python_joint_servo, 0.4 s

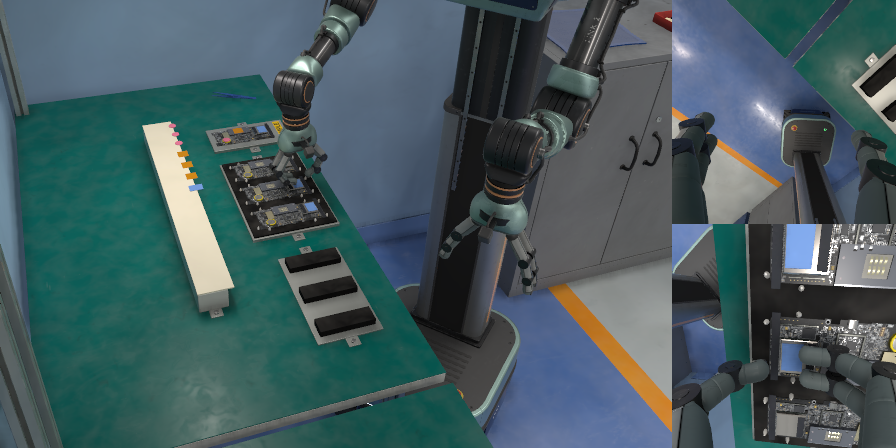R joints -29 20 108 21 -81 39, 244 -313 24, -5 5 -100, 83 -55 -7, 25, tips 0 -22 130, 12 20 131, -12 21 131. L joints 21 -4 93 -4 -114 90, 514 216 202, 0 0 -100, 0 -100 0, 126, tips 0 75 145, 12 -74 147, -12 -74 147. Torso joints 904. Base. Camera 1459 432 1004, -70 -37 -61, -49 87 4
right.servo_j([-0.500, 0.348, 1.888, 0.362, -1.416, 0.689])
right.gripper.move(0.025)
right.move_thumb(0.000, -0.022, 0.130)
right.move_index(0.012, 0.020, 0.131)
right.move_middle(-0.012, 0.021, 0.131)
left.servo_j([0.363, -0.065, 1.618, -0.066, -1.982, 1.567])
left.gripper.move(0.126)
left.move_thumb(0.000, 0.075, 0.145)
left.move_index(0.012, -0.074, 0.147)
left.move_middle(-0.012, -0.074, 0.147)
torso.move(0.904)
base.move(0.000, 0.000, 0.000)

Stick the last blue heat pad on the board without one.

right.servo_j([-0.325, 0.511, 1.770, 0.519, -1.457, 0.140])
right.gripper.move(0.026)
right.move_index(0.012, 0.021, 0.131)
left.servo_j([0.362, -0.064, 1.620, -0.065, -1.982, 1.567])
